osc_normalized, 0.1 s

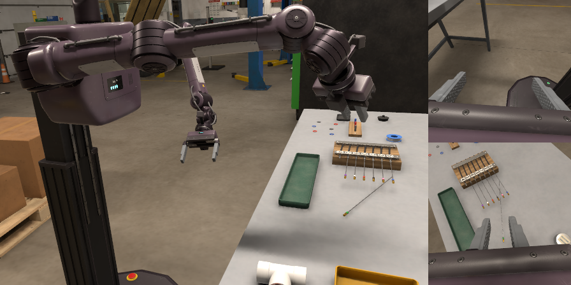R 776 -34 1113, 30 61 -73, 90 -44 0, 30. L 263 230 848, 15 -87 -47, -99 -12 -10, 110. Camera 755 -873 1343, -34 88 -34, 94 34 -5

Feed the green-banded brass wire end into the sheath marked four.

[0.000, -0.001, -0.054, 0.000, 0.000, 0.000, 0.46, -0.001, 0.002, -0.057, 0.000, 0.000, 0.000, -1.00]
